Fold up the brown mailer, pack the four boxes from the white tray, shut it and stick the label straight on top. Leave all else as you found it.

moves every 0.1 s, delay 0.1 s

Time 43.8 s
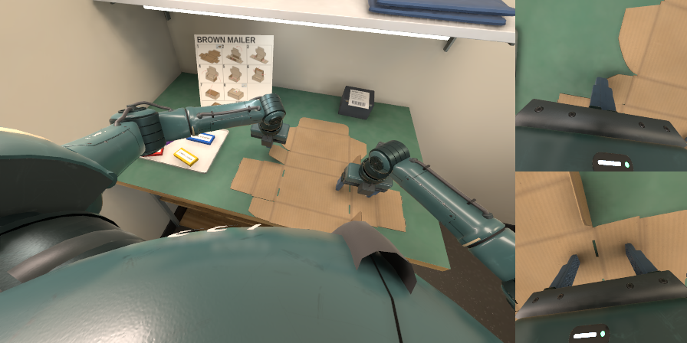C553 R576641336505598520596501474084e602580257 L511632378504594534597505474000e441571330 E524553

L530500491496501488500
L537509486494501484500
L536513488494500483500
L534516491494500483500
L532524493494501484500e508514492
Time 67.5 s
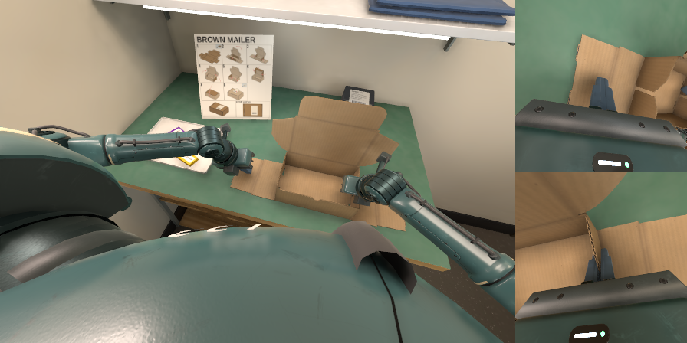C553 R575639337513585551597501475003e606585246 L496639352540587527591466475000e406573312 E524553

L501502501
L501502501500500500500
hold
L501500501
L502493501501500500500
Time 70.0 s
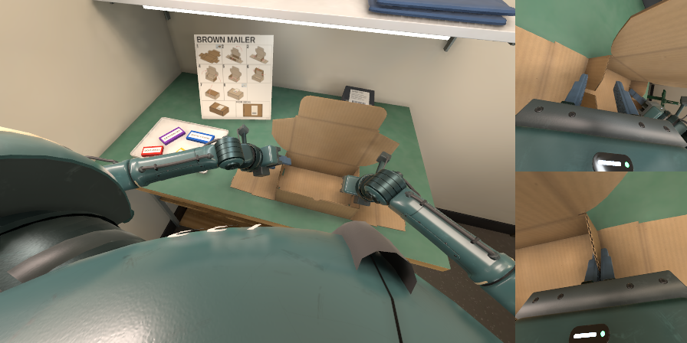C553 R576639337513585551597501474003e606585246 L520625350562568540578442478048e414587306 E524553

L507508500505500518496
L505511500505500519500
L503513500503500518500
L502509501502500511500
L501504501500500504500
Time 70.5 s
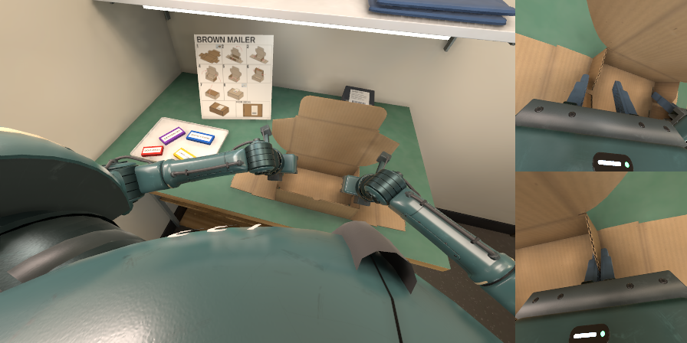C553 R575639337513585551597501474003e606585246 L523629349537580548593473474044e429590311 E524553

hold
hold
L496483502499500502496
L489467502497501504482e495484514
L477471502495501509500e490480516
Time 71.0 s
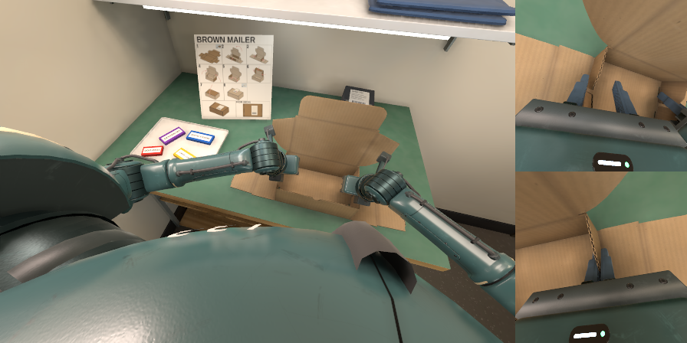C553 R575639337513585551597501474003e606585246 L522627349533581548594477474042e430590312 E524553

L466486503492502513480
L460495504491502515500
L457498506491501515490
L456506508493501513500
L456515513495501510500
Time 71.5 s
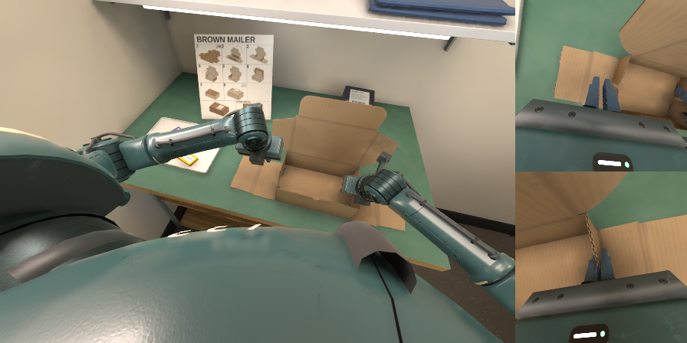C553 R576639337513585551597501474003e606585246 L504618351516592537596494474005e423580318 E524553

L457523515498500507500
L460526517500500504495
L465529515500500503500
L473530513
L485528507
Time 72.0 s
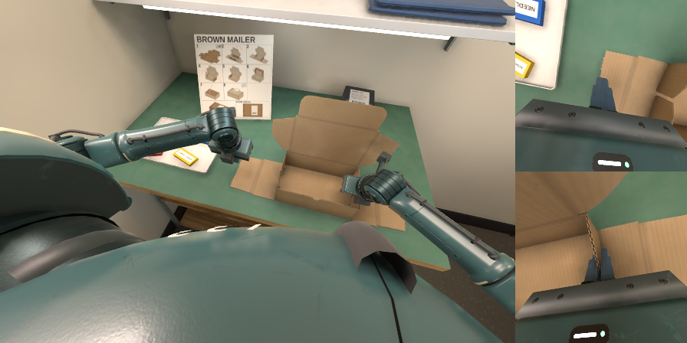C553 R576639337513585551597501474003e606585246 L482629357505594533596504473000e409575313 E524553

L495523503
L501513501
L502505501
hold
hold
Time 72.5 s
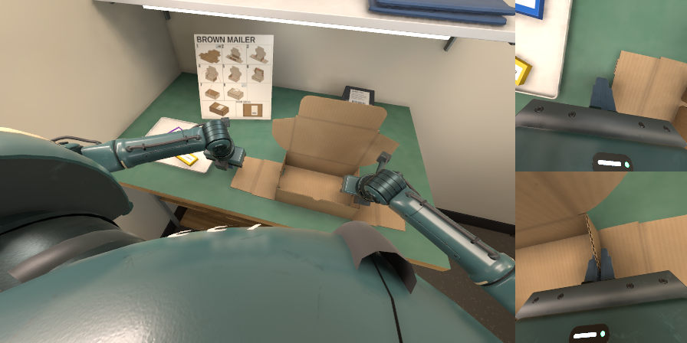C553 R576639337513585551597501474003e606585246 L478639359505594533596505473000e408577311 E524553

hold
L502503502
L503506502e502499502
L502507502
L501507502
L501507501
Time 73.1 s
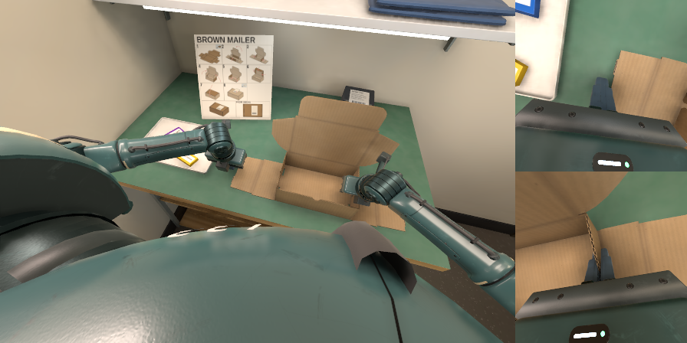C553 R576640337513585551597501474003e606585246 L478640359505594533596504473000e408577311 E524553

L501507501
L501507501
L501501501
hold
hold
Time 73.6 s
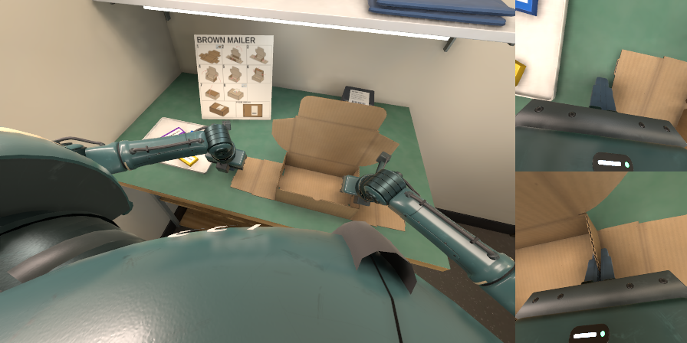C553 R576640337513585551597501474003e605585246 L478641359505594533596505473000e408577311 E524553

hold
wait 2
L511503498
L519504496
L518502496500500500500
L510498499
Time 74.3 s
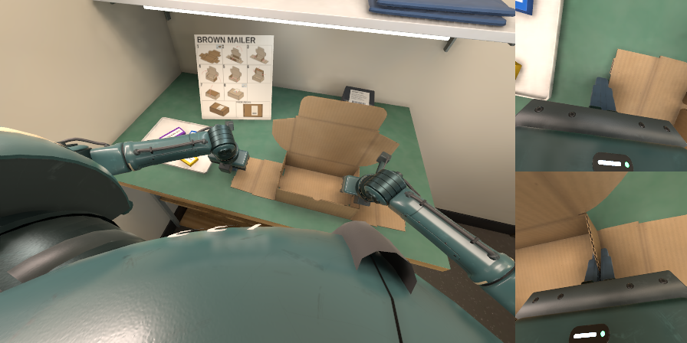C553 R576640338513585551597501474003e606585246 L482641358505594534596505473000e411579311 E524553

L511490499
L514481498
L518478496
L520481495499501497500
L519492494497501491500
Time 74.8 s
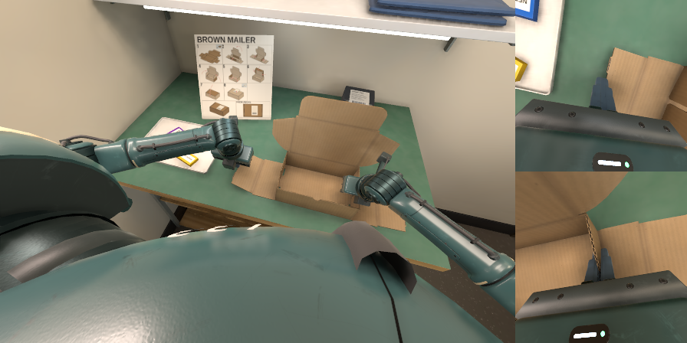C553 R576640337513585551597501474003e606585245 L484635358502594535596507474000e413578313 E524553

L517503493496501484500
L516510492495501480500
L517512491494501479500
L518513489494502480500
L520515489494502481500
